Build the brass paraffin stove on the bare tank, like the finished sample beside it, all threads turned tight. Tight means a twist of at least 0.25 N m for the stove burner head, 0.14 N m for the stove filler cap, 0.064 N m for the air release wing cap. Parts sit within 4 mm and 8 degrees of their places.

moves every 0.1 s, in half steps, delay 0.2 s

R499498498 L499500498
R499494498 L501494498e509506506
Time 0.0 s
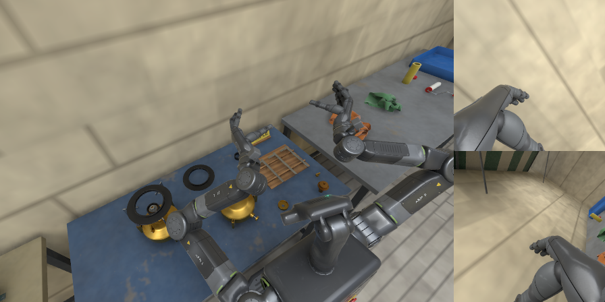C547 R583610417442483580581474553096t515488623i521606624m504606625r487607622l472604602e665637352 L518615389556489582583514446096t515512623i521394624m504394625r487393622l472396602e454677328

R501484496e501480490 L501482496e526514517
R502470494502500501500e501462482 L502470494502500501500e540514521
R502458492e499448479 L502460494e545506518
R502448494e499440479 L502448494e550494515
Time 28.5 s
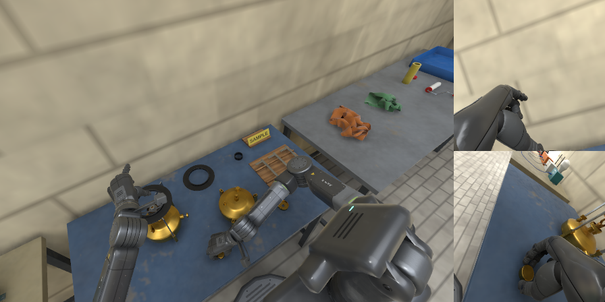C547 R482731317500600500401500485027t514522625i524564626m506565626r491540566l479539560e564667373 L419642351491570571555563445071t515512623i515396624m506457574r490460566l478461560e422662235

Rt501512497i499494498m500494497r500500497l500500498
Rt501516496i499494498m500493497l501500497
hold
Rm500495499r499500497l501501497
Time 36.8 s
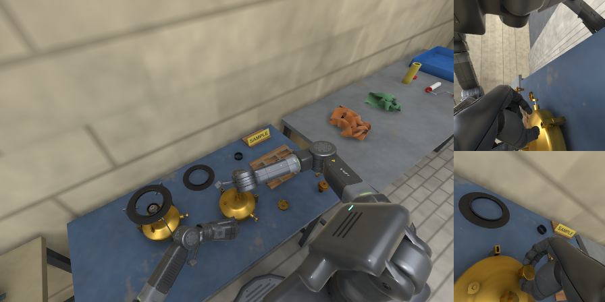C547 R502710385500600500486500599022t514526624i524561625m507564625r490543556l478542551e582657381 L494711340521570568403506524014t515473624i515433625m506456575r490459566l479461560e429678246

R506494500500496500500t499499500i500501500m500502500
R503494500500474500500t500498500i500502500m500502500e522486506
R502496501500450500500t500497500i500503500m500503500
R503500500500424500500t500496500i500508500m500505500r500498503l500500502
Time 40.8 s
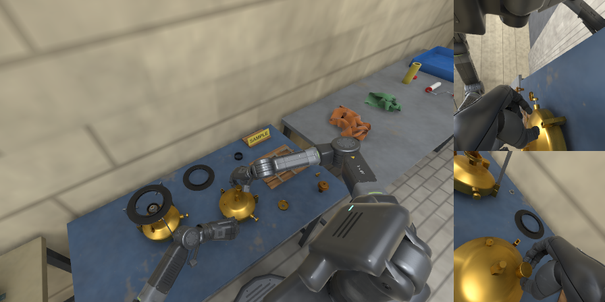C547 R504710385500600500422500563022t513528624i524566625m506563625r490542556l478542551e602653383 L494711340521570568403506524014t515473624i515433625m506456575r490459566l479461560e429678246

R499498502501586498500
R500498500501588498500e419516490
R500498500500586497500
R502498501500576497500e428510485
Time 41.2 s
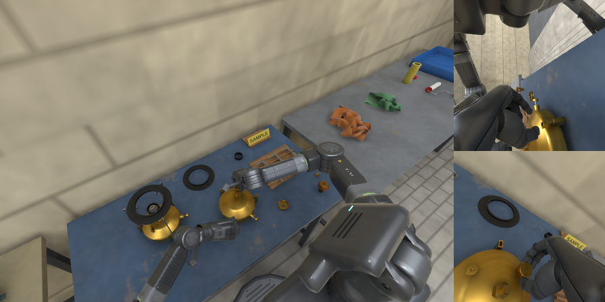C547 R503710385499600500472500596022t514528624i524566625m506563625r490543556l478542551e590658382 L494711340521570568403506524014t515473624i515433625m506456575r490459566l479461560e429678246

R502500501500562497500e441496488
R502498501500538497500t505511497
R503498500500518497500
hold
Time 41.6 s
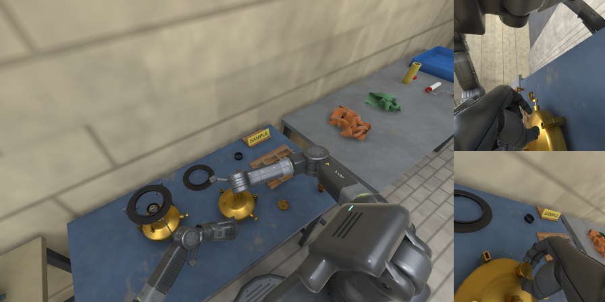C547 R503710385499600500519500598022t514528624i524566625m506563625r490543556l478542551e576660379 L494711340521570568403506524014t515473624i515433625m506456575r490459566l479461560e429678246

hold
R499498502t502509498e495486503
R494496500t501504500i499497500m500499500e492480503
R494494500t500499500i500501500m500501500e490480502
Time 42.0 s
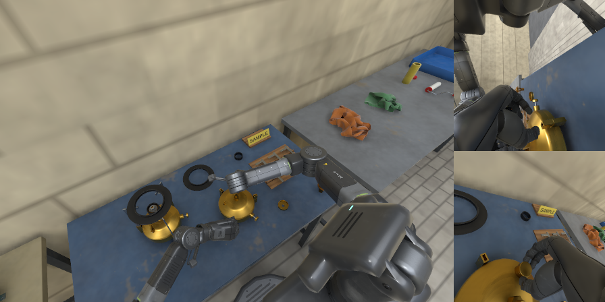C547 R503710385500600500523500597022t515528624i524566625m506563625r490543556l478542551e574659379 L494711340521570568403506524014t515473624i515433625m506456575r490459566l479461560e429678246

R497494500500496500500i500501500m500501500e497482503
R500496500500474500500t500498500i500502500m500502500e519482509
R501498498500450500500t501498500i500502500m500502500
R501498498500424500500t500496500i500504500m500504500
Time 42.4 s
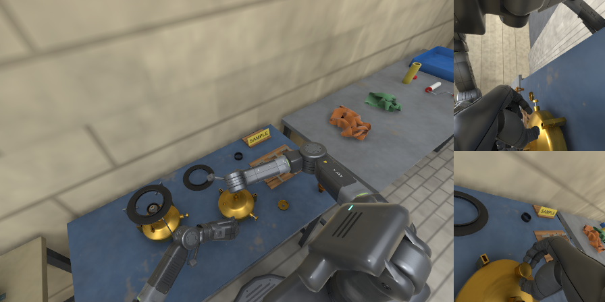C547 R502709385501600500517500599026t515526624i524568625m506565625r490543556l478542551e574655380 L494711340521570568403506524014t515473624i515433625m506456575r490459566l479461560e429678246

R503500500500406500500t500497500i500502500
R502500501499396502500
R502500501499394502500m500503500r500499502l500499502
R503500500500394500500r500499503l500499503
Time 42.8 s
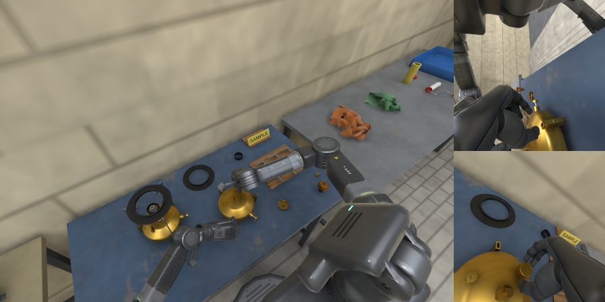C547 R502709385501600500465500594032t515523624i524571625m506568625r490543556l478542551e585652383 L494711340521570568403506524014t515473624i515433625m506456575r490459566l479461560e429678246

R501498498500398500500r500500505l501498506e561478500
R500498500499406502500i499501500m500501500r500500505l501499503
R500498500499418502500r500499503
R502500501499424502500r500500502l500500502
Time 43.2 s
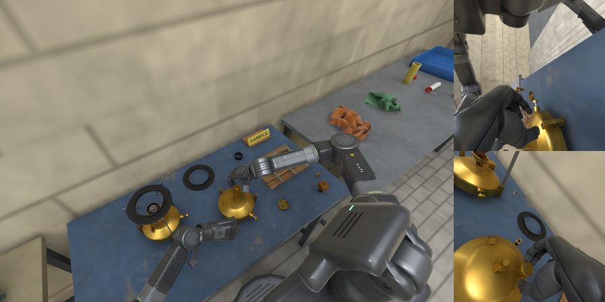C547 R502709385501600501408501538034t515522624i524571626m506571625r490542561l478540556e602648383 L494711340521570568403506524014t515473624i515433625m506456575r490459566l479461560e429678246

R499498502499426502500r500500502
R499498502499428502500
R498498499499424502500r499500502l500500502e476538497
R501500498500414500500e459550496
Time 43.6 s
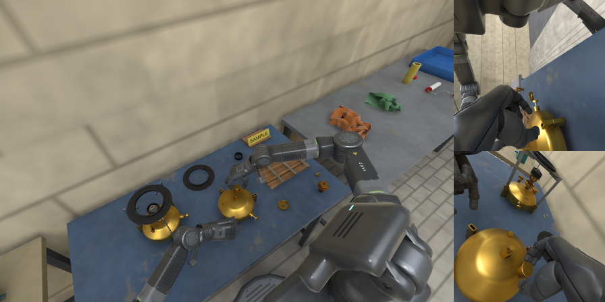C547 R502709385501600500400501493035t515522624i523572625m506571625r490542563l478540557e602647383 L494711340521570568403506524014t515473624i515433625m506456575r490459566l479461560e429678246

R501502498500406500500r500499501
R500500497500400500500r500499501
R500500497499400502500t500503500i500496500m500497500r500499501l501499501
R500500497502414501500t500505500i500495500m500496500r500499501
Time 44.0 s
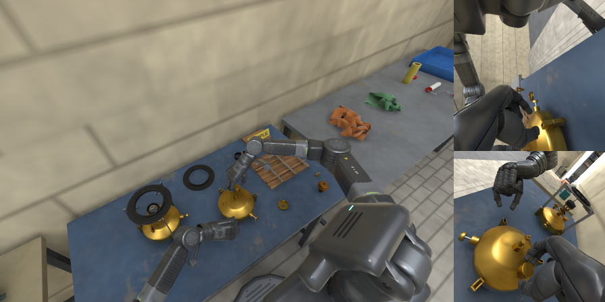C547 R502710385500600500423500436035t515522624i523572625m506571625r490541565l478540559e594655383 L494711340521570568403506524014t515473624i515433625m506456575r490459566l479461560e429678246

R501502498502434501500i500495500m500496500
R501500498500462500500t500504500i500495500m500496500
Rt500499500i500496500m500496500
R500500500501498498500t500504499i500499499m500499499
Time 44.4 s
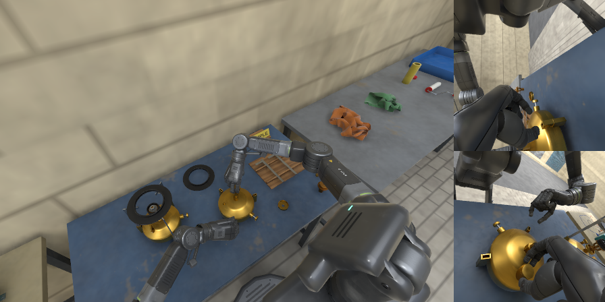C547 R502710385499600500469499405027t515525624i523567626m506568625r490540566l479539560e578656381 L494711340521570568403506524014t515473624i515433625m506456575r490459566l479461560e429678246

R500500500503504500500t500509498i500498499m500498499r500501498l500501498
R502500501501522498500t501513497i500497498m500497498r500500497l501500497e524494505
R503500500500544500500t500511498r500500497l501500497
R503498500500566500500i499495499m500495498r500500497l501501497
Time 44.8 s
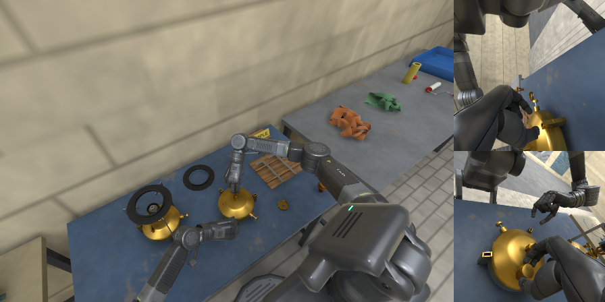C547 R502710385500600500466500406024t515527624i524565625m506567625r490541564l479539558e577656381 L494711340521570568403506524014t515473624i515433625m506456575r490459566l479461560e429678246

R501498498500578500500t501510498r500500497l501500497
R501498498502582501500r500500497l500500498e578490508
R502498501502584501500r500500497l500500498
R502498501499586502500
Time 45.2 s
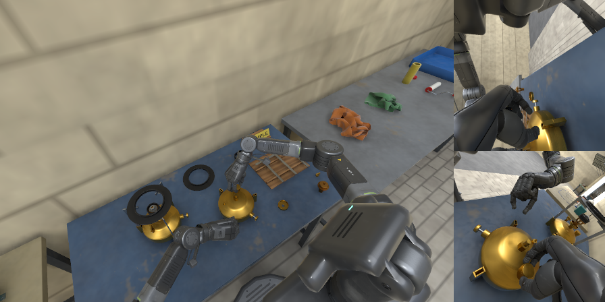C547 R502710385501600500429501430023t514528624i524565625m506567625r490540561l479539555e588656382 L494711340521570568403506524014t515473624i515433625m506456575r490459566l479461560e429678246

R502500501499584502500r500501497l500501498
R503498500500580500500
R501498498500580500500
R501500498500580500500r500501499l500501499e511500499
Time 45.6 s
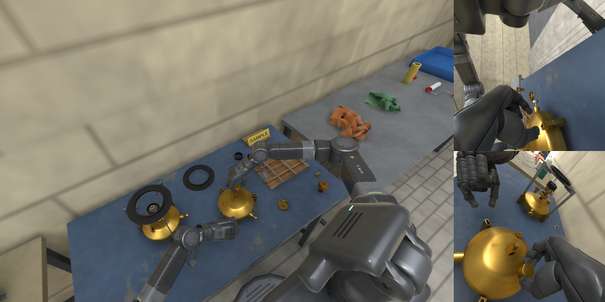C547 R502710385500600500402500482023t515528624i524565625m506567625r490541558l479540553e601653383 L494711340521570568403506524014t515473624i515433625m506456575r490459566l479461560e429678246

R500498500500578500500
R500498500500580500500
R500498500502584501500t503509498r499501499l500501499
R500498500502586501500t503508498i499496499
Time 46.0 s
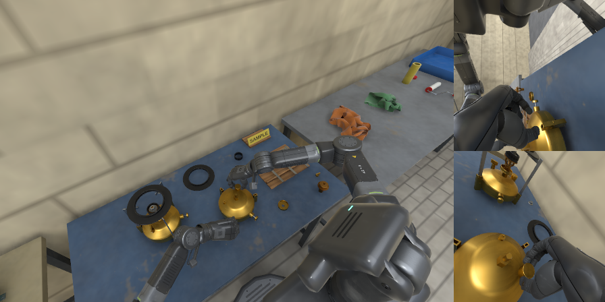C547 R502710385501600500407501536023t514528624i524565625m506567625r490542557l478541552e603652383 L494711340521570568403506524014t515473624i515433625m506456575r490459566l479461560e429679246

R501500498500586500500t503509498i499495499r500501499
R501498498500584500500t502508498i499496499e435516496
R501500498500584500500t501509498i499495499r500501500
R501500498500584500500
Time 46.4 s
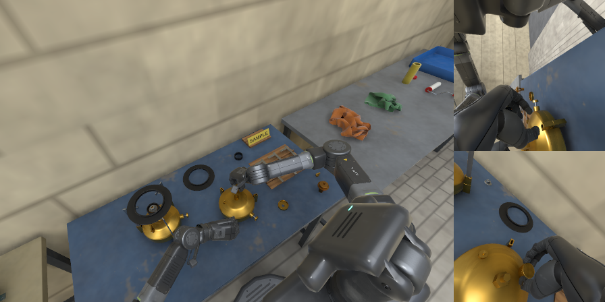C547 R502710385500600500450500587023t516528624i523565625m506567625r490543556l478542551e592657382 L494711340521570568403506524014t515473624i515433625m506456575r490459566l479461560e429678246

R500500497500584500500e423518485
R500498497500576497500
R500498497500562497500e442504487
R501500496498538499500
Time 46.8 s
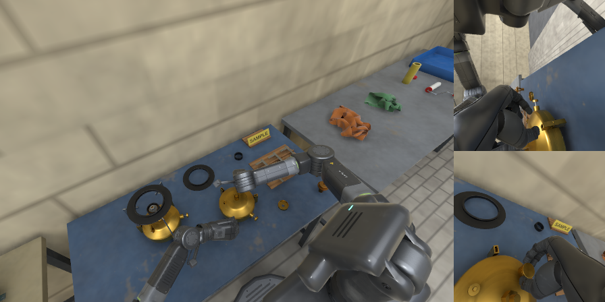C547 R502710385500600500500500600023t515528624i523565625m506567625r490543556l478542551e581660380 L494711340521570568403506524014t515473624i515433625m506456575r490459566l479461560e429678246

R501498498500516500500
R501498498500504500500
hold
hold
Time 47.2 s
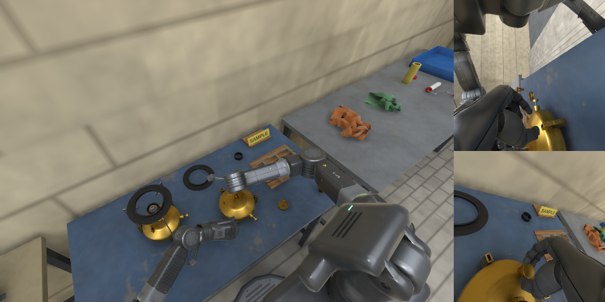C547 R502710385500600500523500597023t515528624i523565625m506567625r490543556l478542551e573661378 L494711340521570568403506524014t515473624i515433625m506456575r490459566l479461560e429678246

hold
hold
R500498497
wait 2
R504496498e502486504
R507496498t501504499i500498499m500497499e505480507
Rt500499500i500501500m500501500e505480507
R503494500500496500500
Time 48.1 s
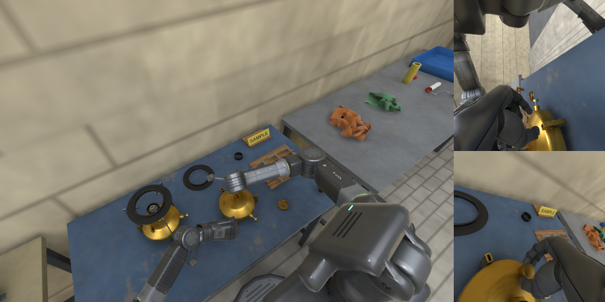C547 R503710385500600500523500597023t515528624i523565625m506567625r490543556l478542551e573659379 L494711340521570568403506524014t515473624i515433625m506456575r490459566l479461560e429678246

R503494500500476500500t500499500i500502500m500502500e519482509
R503496500500450500500t500498500i500502500m500502500
R502498501500424500500t500496500i500504500m500504500
R502500501500404500500m500502500
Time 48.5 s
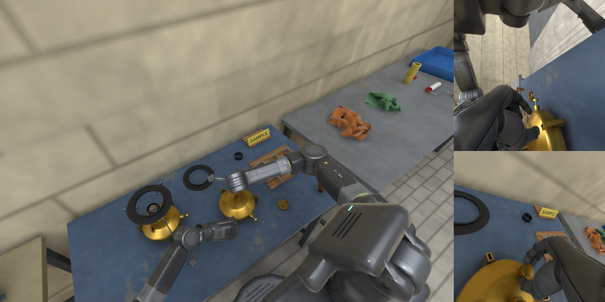C547 R503709385500600500512500599027t515526624i524567625m506569625r490543556l478542551e577656381 L493711340521570568403506524014t515473624i515433625m506456575r490459566l479461560e429678246

R503500500499396502500
R503500500499396502500i500502500r500500503l500499501
R503498500500396500500t500499500r500500504l501498505
R500498500500396500500r500499504l500498504
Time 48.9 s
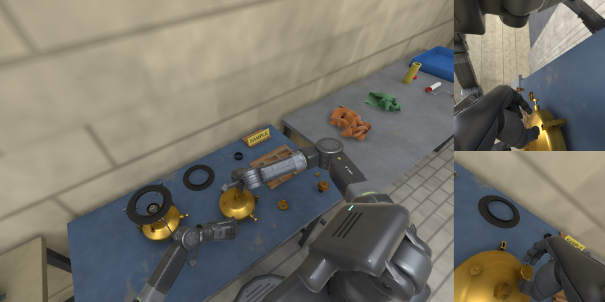C547 R503710385501600500448500585034t515523624i524570625m506572625r490543556l478542551e595653383 L494711340521570568403506524014t515473624i515433625m506456575r490459566l479461560e429678246

R500498500499406502500r500498506l501498506e540474500
R500498500499418502500r500497504
R499498502499424502500r500498503l501499504
R499498502499426502500r500500502
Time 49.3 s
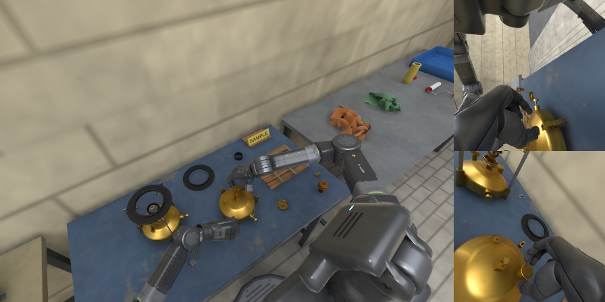C547 R503710385501600500408501538035t515522624i524572625m506572625r490542561l478540555e603649383 L494711340521570568403506524014t515473624i515433625m506456575r490459566l479461560e429678246

R500498500500428503500r500500502
R500500500499422502500e476538497
R500500500500412500500e457552494
R500502497500402500500
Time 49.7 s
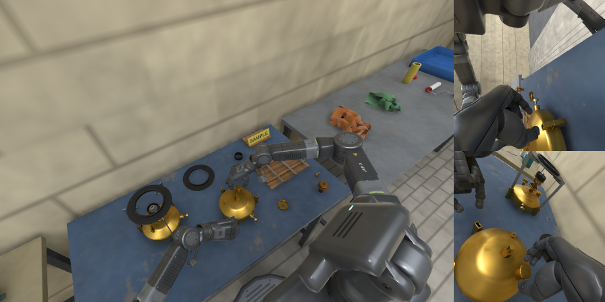C547 R503709385500600501402500480035t515522624i524572625m506572625r490540565l479539559e601651383 L494711340521570568403506524014t515473624i515433625m506456575r490459566l479461560e429678246

R500500497500396500500
R500500497500400500500t500504500i500496500m500497500
R500500497500414500500t500505500i500495500m500496500
R500500497500436500500t500505500i500495500m500496500
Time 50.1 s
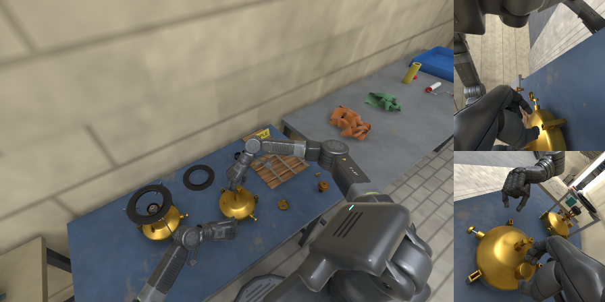C547 R503710385500600500437500422035t515522624i524572625m506572625r490540566l479539559e585657382 L494711340521570568403506524014t515473624i515433625m506456575r490459566l479461560e429678246

R501500498500466500500t499500500i500495500m500496500
Rt500499500i500496500m500496501
R502500501503498500500t500503499i500499499m501500500
R502500501503506500500t501509498i500498499m500500499r500500499l500501499
